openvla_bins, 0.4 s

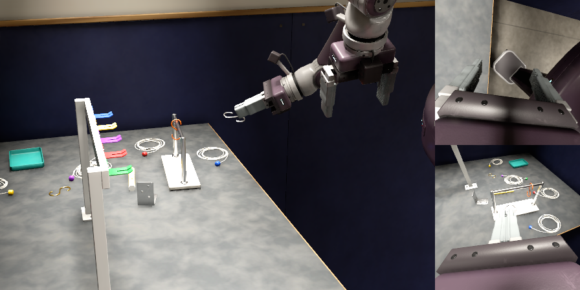R 59 -85 1476, -89 39 25, 1 -52 85, 2. L 242 -77 1047, 6 69 72, 97 -21 12, 94. Base. Camera 1532, -1 -94 -35

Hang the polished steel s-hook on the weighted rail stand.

120 136 140 177 96 121 11 128 128 128 128 128 128 255 128 128 128
